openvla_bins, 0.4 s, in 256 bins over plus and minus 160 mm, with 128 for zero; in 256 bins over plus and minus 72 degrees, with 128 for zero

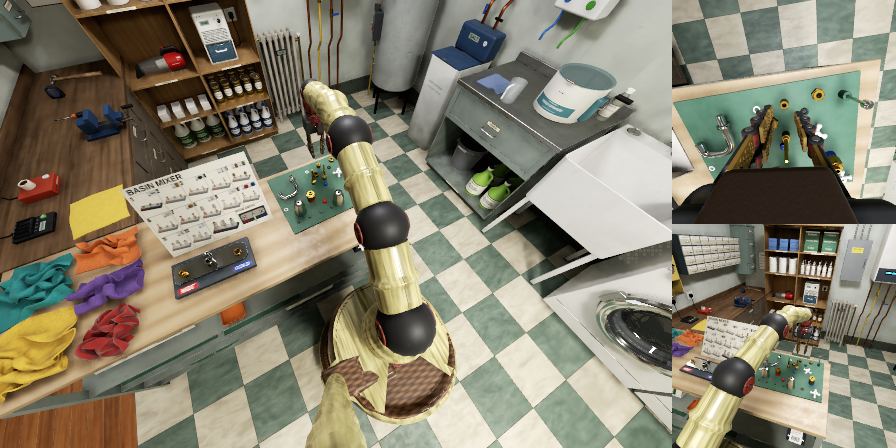R -89 -345 1059, 0 51 86, 93 -32 19, 34. Base. Camera 860, 0 -50 -87

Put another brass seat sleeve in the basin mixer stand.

129 138 145 128 128 128 66 128 128 128
